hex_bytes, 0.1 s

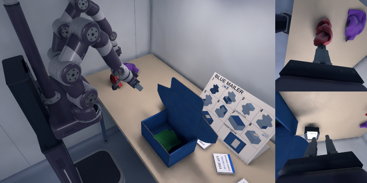R -15 732 883, 45 83 34, -60 0 80, 30. L -172 763 1172, 5 100 3, 68 -6 73, 2. Base. Camera 951, -2 66 75, 100 3 0

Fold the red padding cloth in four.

800800800800800800AD080181C74E7C77F685BF79800800800
